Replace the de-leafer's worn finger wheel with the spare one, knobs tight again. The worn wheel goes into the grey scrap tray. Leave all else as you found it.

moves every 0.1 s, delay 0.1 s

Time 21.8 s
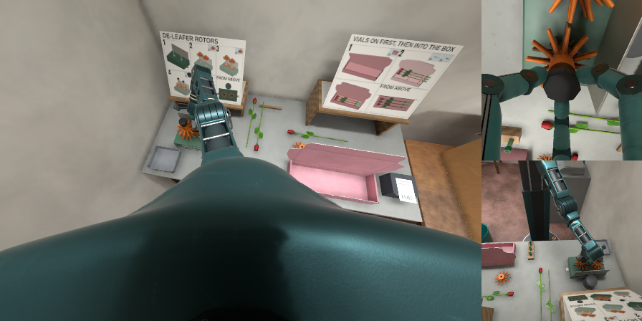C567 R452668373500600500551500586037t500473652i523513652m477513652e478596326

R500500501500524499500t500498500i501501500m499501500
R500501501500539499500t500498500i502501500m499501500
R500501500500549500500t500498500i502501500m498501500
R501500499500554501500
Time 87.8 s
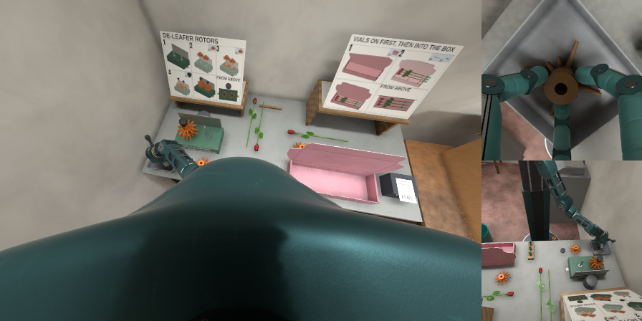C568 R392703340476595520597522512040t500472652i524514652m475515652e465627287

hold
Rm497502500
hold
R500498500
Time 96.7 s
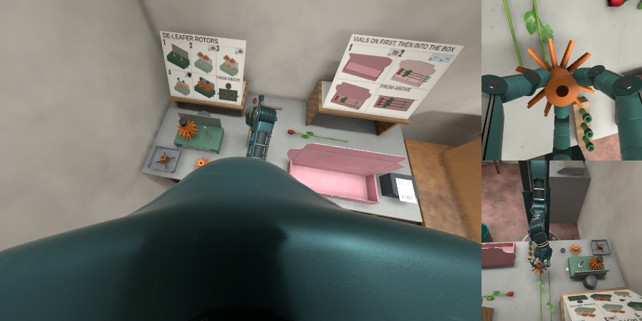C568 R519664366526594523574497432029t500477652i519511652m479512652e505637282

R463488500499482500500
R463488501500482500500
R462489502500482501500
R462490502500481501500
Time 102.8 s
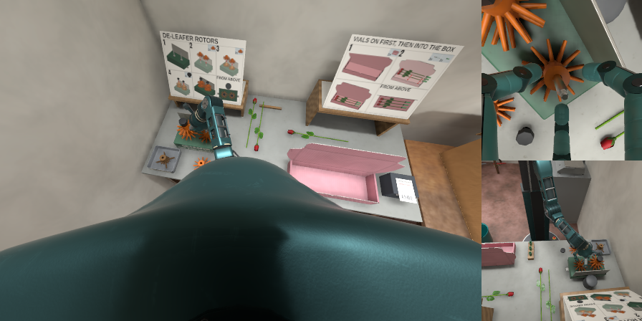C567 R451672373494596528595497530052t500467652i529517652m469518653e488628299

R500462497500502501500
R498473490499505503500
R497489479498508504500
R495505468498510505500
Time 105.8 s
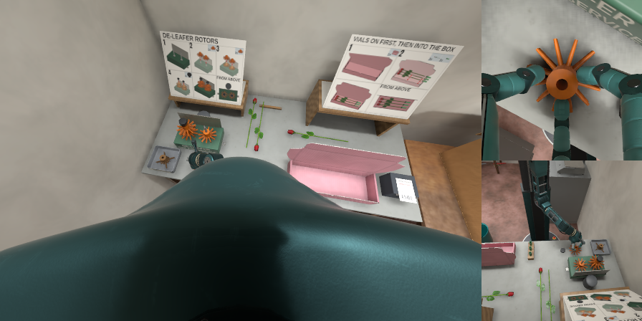C568 R445702333482595525596522484043t500469652i525515652m474515652e498642255

Ri502501501
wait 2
Rt500505500i496497500m504498500
hold
Rt500505500i495497500m504498500
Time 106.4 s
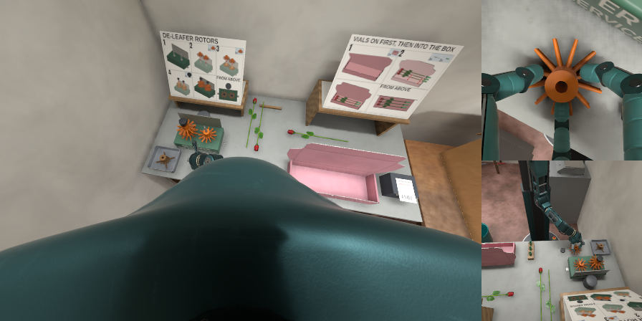C567 R445703333482595526596522484042t500471653i525515653m474515652e498642255

Rt500505500i495497500m504498500
Rt500505500i495497500m504498500
Rt500505500i498499500m504498500
Rt500502499i498499499m501499499
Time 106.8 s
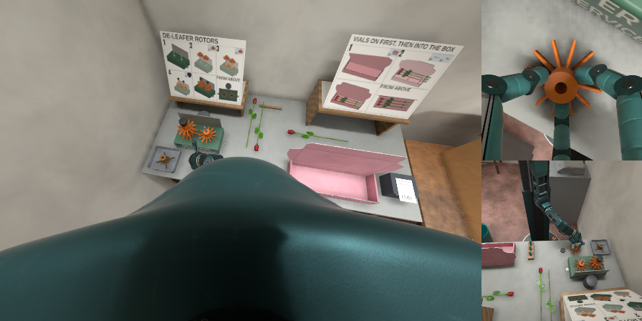C567 R445703333482595526596522484033t500476653i521512653m478513653e498642255

Rt500506497i491495496m507496497
Rt500511495i485492493m513493494
Rt500510496i487493494m512493495
R500495500
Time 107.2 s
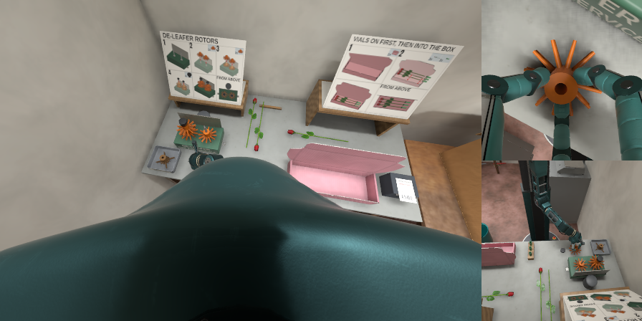C568 R445703332482595526596522484030t500477652i520512652m479512652e498642255

R500487501
R500475502
R501463504499501499500
R502454508499502499500t500510496i486492494m513493494
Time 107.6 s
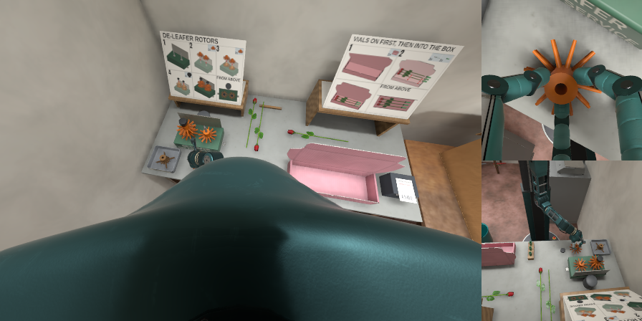C567 R445693333483595525596522484030t500477652i520512652m479512652e498642255

R502451513500503500500t500512495i485491493m515492493
R503452518500504500500t500513495i483491492m516491492
R504453524499504500500
R505456529499505499500
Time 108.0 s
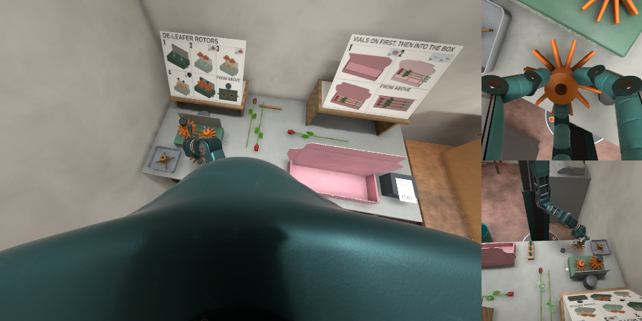C567 R447672341484595526595522479029t500478652i520511652m479512652e495641264

R505459532500506500500
R506463536500506500500
R507467540500506500500
R508474542501506500500
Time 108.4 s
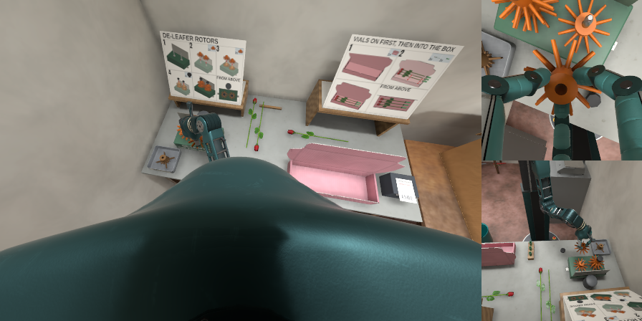C567 R449656356486595527593521470029t500478652i520511652m479512652e491637281

R507483542501506500500
R506496535501505500500
R504509524501503500500
R503517513
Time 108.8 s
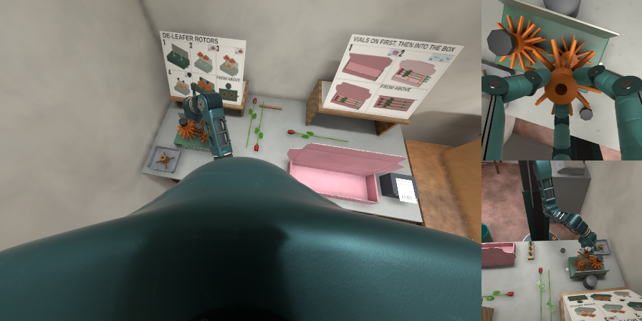C568 R451654371488595528591522464029t500478652i520511652m479512652e489632291

R501517505
R500512501
hold
R500501499
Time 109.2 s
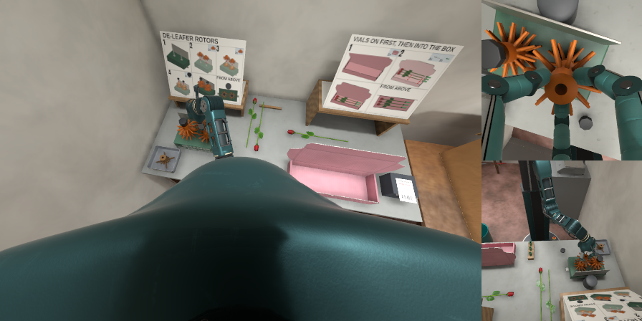C567 R452659373488595529591522464029t500478652i520511652m479512652e490633291

hold
R500500500
R500501501499500500500
R500504502496500499500
R500507502496501499500
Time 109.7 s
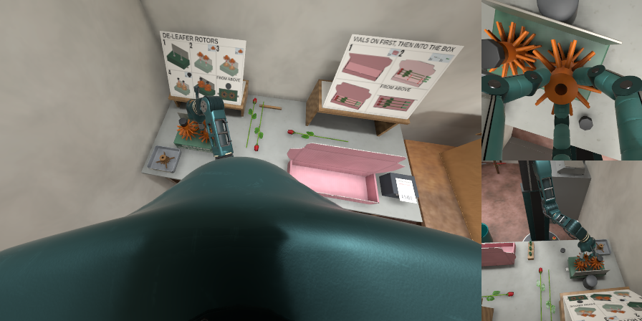C567 R452661373489596525591520463029t500478652i520511652m479512652e489632292

R500510501
R500511500
R500511500
R500513500
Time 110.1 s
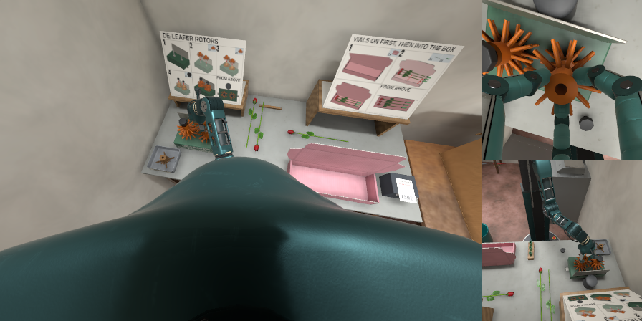C567 R452665373490596525591520462029t500478652i520511652m479512652e489632291

R500517499
R500519500
R500518500
R500515500
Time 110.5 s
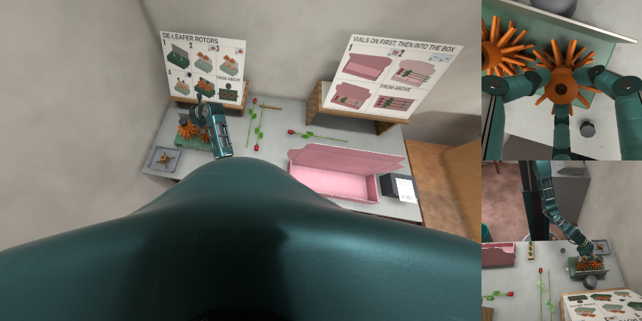C568 R452673373490596525591519462029t500478652i520511652m479512652e490633289

R500511500
R500507500
hold
hold
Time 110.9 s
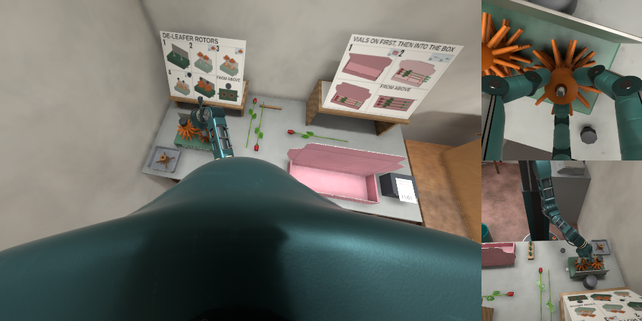C567 R452676373490596525591520463029t500478652i520511652m479512652e490634289

Ri483492492m517491492
Ri483492492m517491492
Rt500506498i491496497m509495497
Rt500501500i499500500m500500501
Rt500499500i501500500m499500500
Rt500499500i501501500m499501500
Rt500498499i501501499m498501499
Rt500498499i502501499m498501499
Rt500491500i508504500m492504500
Rt500491500m493504500
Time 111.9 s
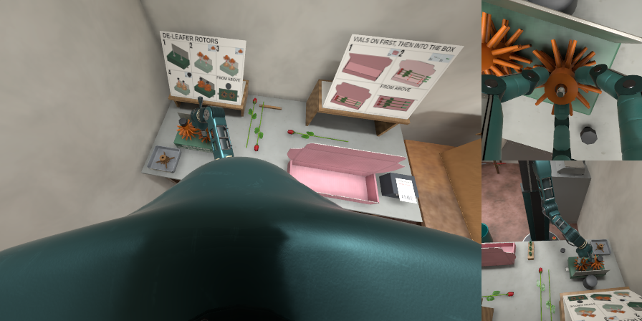C568 R452676373490596525591520462036t500474652i523513652m476514652e490634289

Rm496502500
hold
hold
hold
R500495500
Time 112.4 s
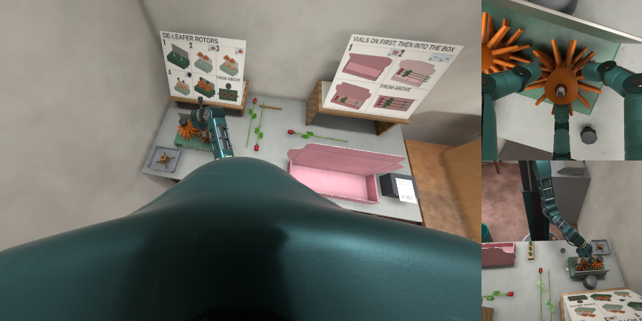C568 R452676373490596525591520462051t500466652i529517653m470517652e490634289

R500486500
R500477500
R500470500
R502472497499499499500
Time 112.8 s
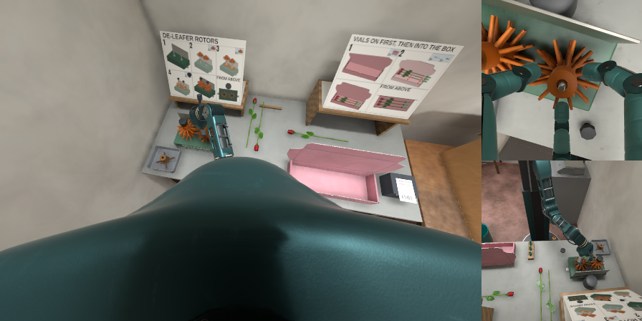C567 R452669373490596525591520462051t500466652i529517653m470517652e490633290

R504482491498498499500
R508495482497497499500
R513506472496496498500
R516514465495496497500
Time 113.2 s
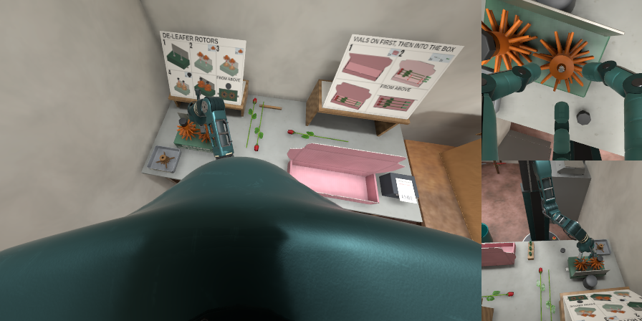C568 R454663367490597522592517465051t500466652i529517653m470517652e491634287

R518521461494495496500
R518525461493495496500
R518527462493495497500
R517529463493495497500
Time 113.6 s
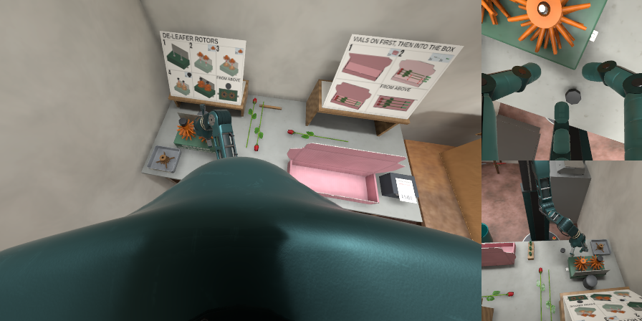C567 R462672351494599513595510471051t500466652i529517653m470517652e495639276

R516531464494494497500
R515533468494494497500
R513535473494495497500
R508532480495496497500
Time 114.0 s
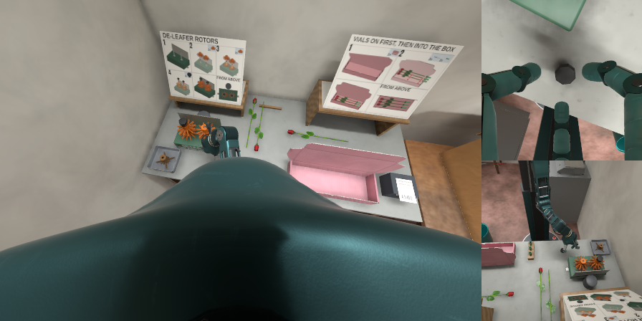C567 R469686336497600504598503478051t500466652i529517653m470517652e498641265

R504525489497497498500
R502516496
hold
R500501500
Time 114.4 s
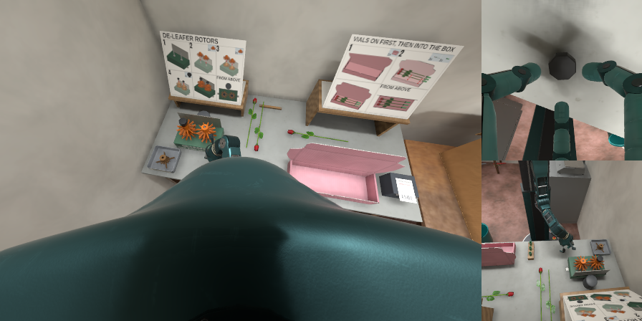C568 R471695331500600500598500482051t500466652i529517653m470517652e498641263

hold
hold
R500508500
R501516500
R501519500
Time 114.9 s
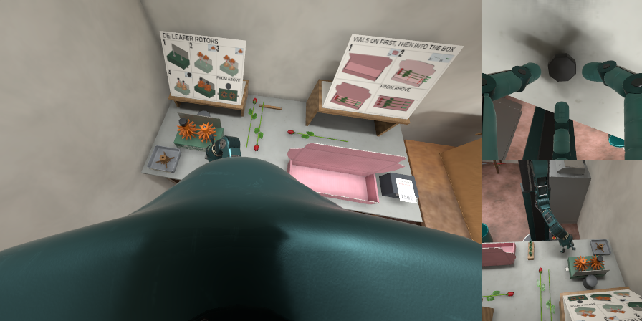C567 R471697331500600500598500482051t500466652i529517653m470517652e498641263

R500518500
R500517500
R500515500
R500509500
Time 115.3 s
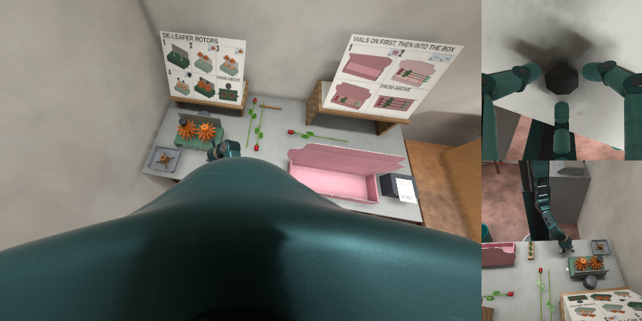C567 R471706331500600500598500482051t500466652i529517653m470517652e498641263

hold
hold
hold
Rt500504501i495497500m504498501
hold
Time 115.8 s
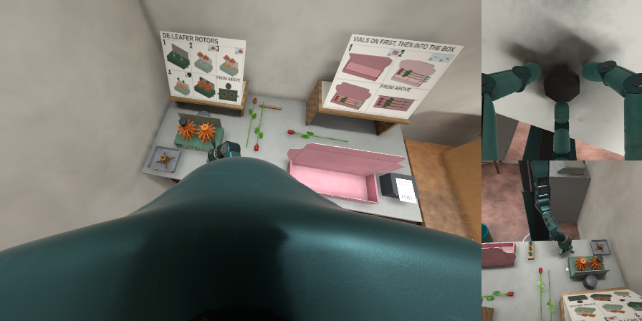C567 R471707331500600500598500481050t500467652i529516653m471517652e498641263

Rt500505500i495497500m504498500
Rt500506500i495497500m505497500
Rt500506500i495497500m505497500
Rt500505500i495497500m505497500
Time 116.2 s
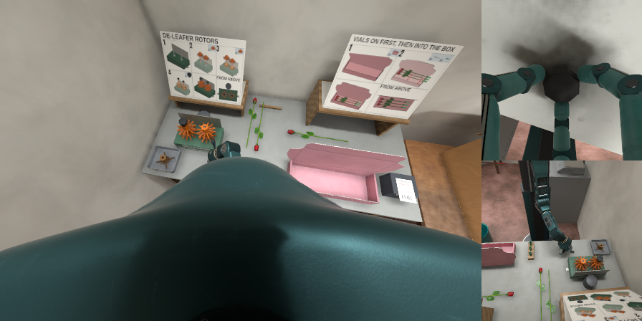C567 R471707331500600500598500481038t500473653i523513653m476514653e498641263

Rt500504498i495497498m505497498
Rt500509496i488493494m511493494
Rt500514494i482490491m518490491
Rt500515494i482489491m518489491
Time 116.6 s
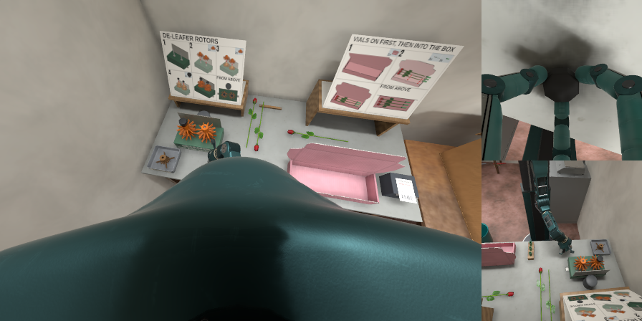C568 R471707331500600500598500481035t500474652i522513653m477513652e498641263

R500495500500499500500i482490491
R500487500
R499477503499497500500
R497466507499494499500
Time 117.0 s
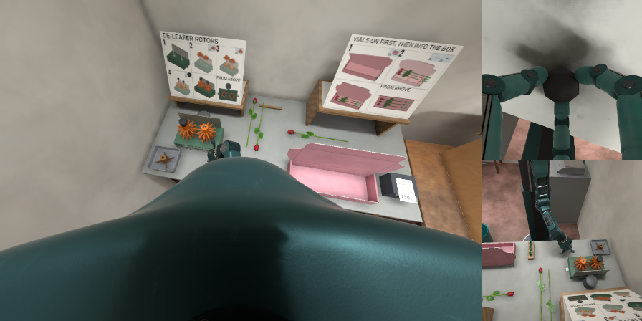C567 R471703331500600500599500483035t500474652i522512652m477513652e498641264

R494458514499491499500
R491457520499489500500
R488458526499489500500
R486460530500489500500
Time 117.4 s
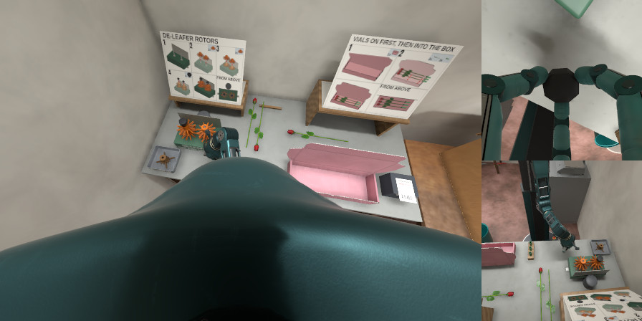C567 R468685338500600500600500497035t500474652i522512652m477513652e495639276

R485464532500489500500
R484466535500489500500
R483468537500489500500
R482471538500489501500
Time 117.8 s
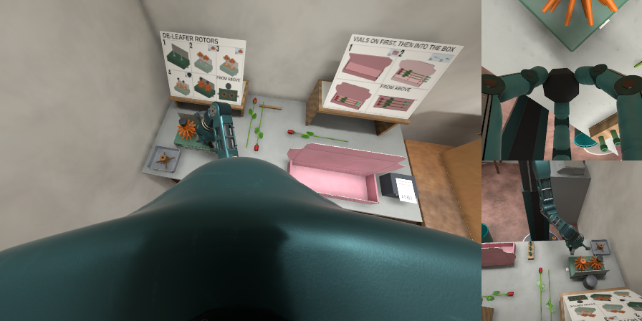C567 R461670352501600500599499513035t500474652i522512652m477513652e490630296

R482475538500489501500
R483479536500490500500
R486487530500492500500
R490497522501493501500
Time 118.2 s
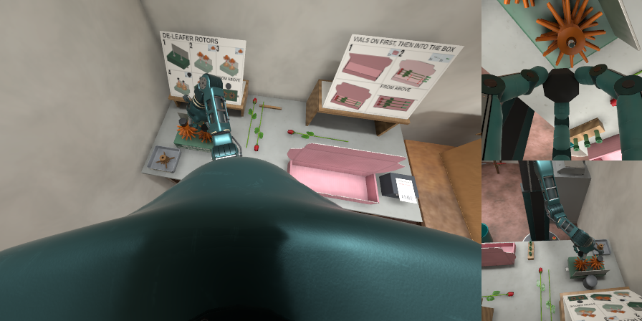C568 R454660368500600499596500528035t500474652i522512652m477513652e485616312

R494505513501492501500
R498510505501491500500
R500510501501492500500
hold
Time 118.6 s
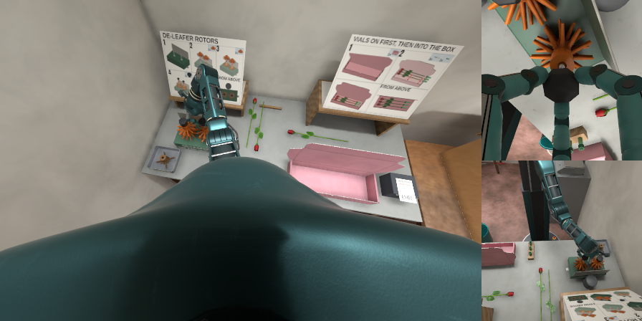C568 R452663373500600500591500541035t500474652i522512652m477513652e484612316

R500500500500499500500
hold
R500500500
hold
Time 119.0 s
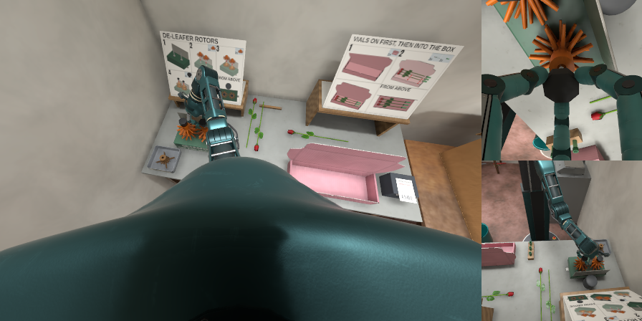C568 R452663373500600500591500542035t500474652i522512652m477513652e484612316

R500501500
R499503500
R499505500
R499505501
R500504500
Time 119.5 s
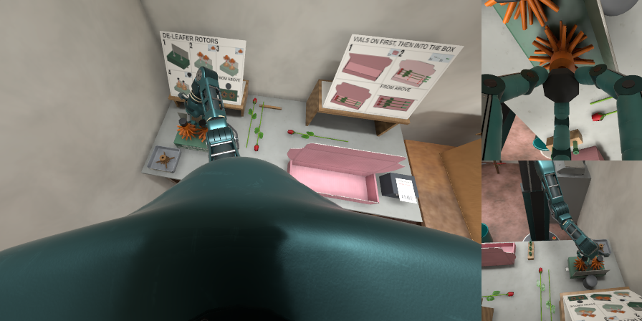C568 R451665373500600500591500542035t500474652i522512652m477513652e483612316

R500503500
R501504500
R500504500
R500503500500503500500
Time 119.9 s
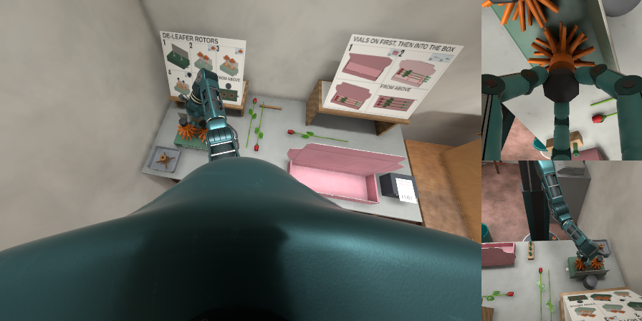C567 R451667373500600500591500542035t500474652i522512652m477513652e483612316

R500502500500507500500
R500501500500514500500
R500501500500522500500
R500501500500530500500
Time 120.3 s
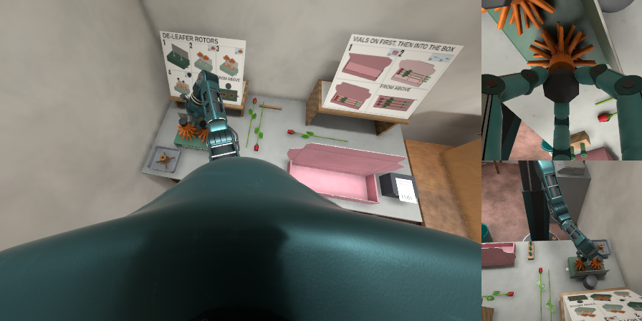C567 R451667373500600500596500528035t500474652i522512652m477513652e484615314

R500501500500536500500
R499502500500539500500
R499502500500540500500
R499501500500541500500
